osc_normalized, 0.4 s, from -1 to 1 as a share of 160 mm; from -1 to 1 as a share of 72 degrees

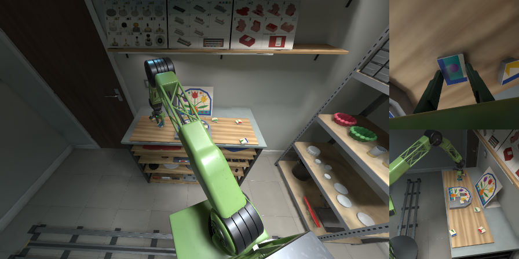R 983 154 909, 0 0 -100, 71 71 0, 49. Base. Camera 17 167 1740, 67 -24 -70, -34 -94 0

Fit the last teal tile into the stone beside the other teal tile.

[-0.139, -0.164, 0.307, 0.000, -0.001, -0.093, 0.26, 0.000, 0.000, 0.000]
